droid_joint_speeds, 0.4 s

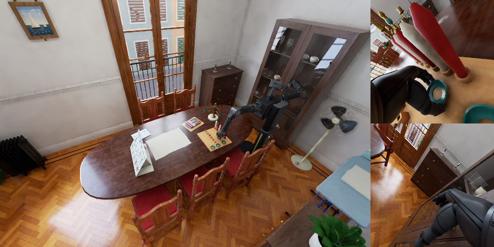R joints 59 134 -67 90 -43 61 133, 214 -644 343, 0 0 -100, 100 0 0, 81, tips 13 -10 103, 18 89 104, 3 90 105, -11 90 102, -24 88 86. L joints 150 75 111 76 -128 -59 -156, 156 616 22, 0 0 -100, -87 49 0, 51, tips 13 -8 104, 20 -71 106, 5 -71 105, -8 -34 50, -18 -33 45. Torso joints 704. Base. Camera -795 1778 1497, 63 -41 -66, -52 -85 3

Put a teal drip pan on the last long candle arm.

[0.00, 0.00, 0.00, 0.00, 0.00, 0.00, 0.00, 0.00, 0.000, 0.000, 0.000, 0.000, 0.000, 0.000, 0.000, 0.000, 0.000, 0.000, 0.000, 0.000, 0.000, 0.000, 0.000, 0.02, -0.25, -0.18, 0.19, 0.13, -0.14, -0.04, 0.55, 0.000, 0.000, 0.000, 0.000, 0.000, 0.000, 0.000, 0.000, 0.000, 0.000, -0.002, -0.004, -0.001, -0.003, -0.001, 0.000, 0.000, 0.000, 0.000]
